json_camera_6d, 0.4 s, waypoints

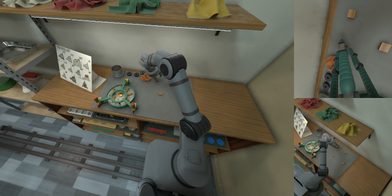R 97 -185 875, 34 14 93, 72 60 -36, 41. Base. Camera 675, 0 -59 -81
{"arm": {"position": [0.097, -0.185, 0.875], "rotation": [0.607, -0.788, -0.104, 0.717, 0.600, -0.355], "gripper": 0.041}, "base": [0.000, 0.000, 0.000]}

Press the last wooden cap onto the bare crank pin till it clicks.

{"arm": {"position": [0.098, -0.194, 0.875], "rotation": [0.880, -0.465, -0.097, 0.393, 0.826, -0.404], "gripper": 0.041}, "base": [0.000, 0.000, 0.000]}
